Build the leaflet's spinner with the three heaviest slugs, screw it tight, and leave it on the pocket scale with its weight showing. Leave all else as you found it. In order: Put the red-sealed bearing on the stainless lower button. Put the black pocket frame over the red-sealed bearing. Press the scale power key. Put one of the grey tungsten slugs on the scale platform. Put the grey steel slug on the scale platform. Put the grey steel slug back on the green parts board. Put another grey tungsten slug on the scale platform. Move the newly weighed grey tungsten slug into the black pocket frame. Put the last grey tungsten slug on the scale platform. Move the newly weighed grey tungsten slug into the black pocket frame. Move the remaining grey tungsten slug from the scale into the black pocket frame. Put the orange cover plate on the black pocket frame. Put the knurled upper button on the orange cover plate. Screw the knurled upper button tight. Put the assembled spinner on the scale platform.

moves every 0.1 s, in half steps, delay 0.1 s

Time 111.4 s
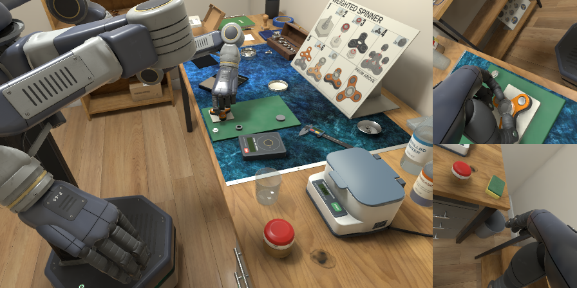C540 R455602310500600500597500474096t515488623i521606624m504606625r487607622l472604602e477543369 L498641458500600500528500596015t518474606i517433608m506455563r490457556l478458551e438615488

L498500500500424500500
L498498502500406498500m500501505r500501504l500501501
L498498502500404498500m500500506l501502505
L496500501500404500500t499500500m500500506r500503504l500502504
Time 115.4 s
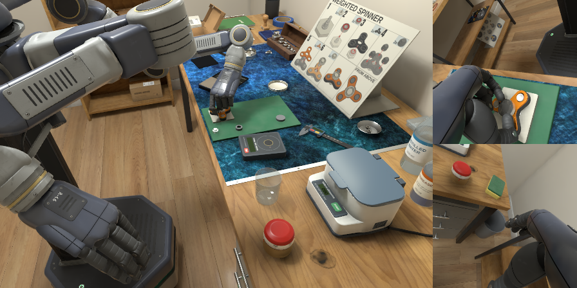C540 R455602310500600500597500474096t515488623i521606624m504606625r487607622l472604602e477543369 L498641457500600500567500575013t518473607i517435608m506455562r490458556l478458551e449604494

L499502504500526502500
L499502504500506500500
hold
Lt500495498i501507498r500499500
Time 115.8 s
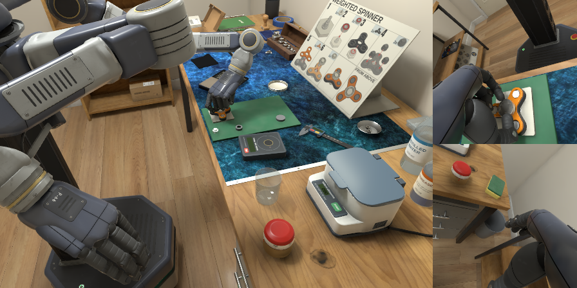C540 R455602310500600500597500474096t515488623i521606624m504606625r487607622l472604602e477543369 L498641457500600500581500559013t517472606i517434608m506455562r490458556l478458551e452600495

Lt500497499i501503499
L498502502500500500500t501500500i500500501r500501500
L498502502500502500500t500502500i500498500r500501500
L498502502502502500500t500504501i499497500
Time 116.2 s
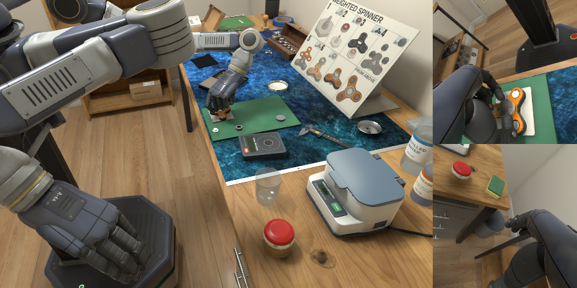C540 R455602310500600500597500474096t515488623i521606624m504606625r487607622l472604602e477543369 L498641457500600499581501559013t517472607i518434608m506455562r490458556l478458551e452600495

L498500502502476500500t500503500e491500523
L498498500500436498500i500499500
L498500502500412498500i500499500m500501504r500500503l500502503e442548536
L498500502500406500500m500502507r500501503l500501503
